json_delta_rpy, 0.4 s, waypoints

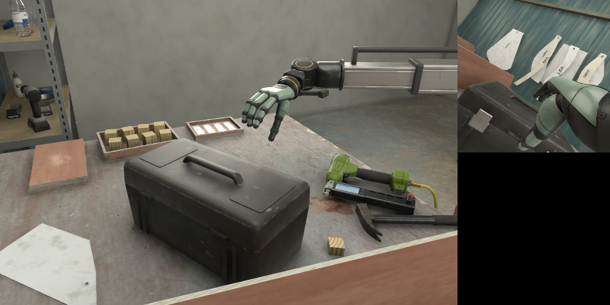R 311 792 233, -30 54 -79, -39 69 61, 88, tips 15 -5 125, 21 99 126, 4 99 125, -13 99 121. Camera -423 1183 578, 83 -34 -44, -38 -93 0

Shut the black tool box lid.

{"done": true}
